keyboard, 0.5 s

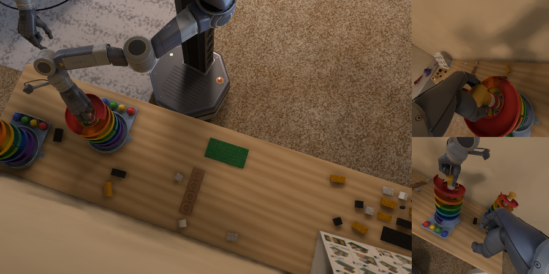R -612 1160 628, 23 96 -15, -28 -8 -96, 23, tips 15 21 124, 15 73 125, 6 44 74, -10 40 66, -22 39 60. L -466 1191 357, 0 100 0, -53 0 85, 38, tips 16 -20 124, 23 -73 125, 6 -72 125, -10 -40 66, -21 -39 59. Base. Camera 2250, 0 98 21, 100 0 0

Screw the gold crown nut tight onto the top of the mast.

R> x1 L> f1 e18 x19 thumb 1 -14 -3 index -1 6 -2 middle 0 6 -3 ring 0 0 -2 little 0 0 -3
